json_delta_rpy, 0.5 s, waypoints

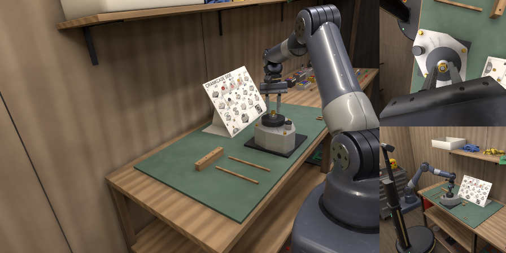R 439 -343 171, -10 18 -98, 88 47 0, 31. Base. Camera 0 621 581, 65 -65 -40, -74 -66 -13

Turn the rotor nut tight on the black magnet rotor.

{"arm": {"position": {"x": -0.7, "y": 2.9, "z": 1.1}, "rotation": {"roll": -10.5, "pitch": -5.6, "yaw": 0.5}, "grip": 0.08}, "base": {"forward": -0.1, "left": 0.1, "turn_left": 0.0}}
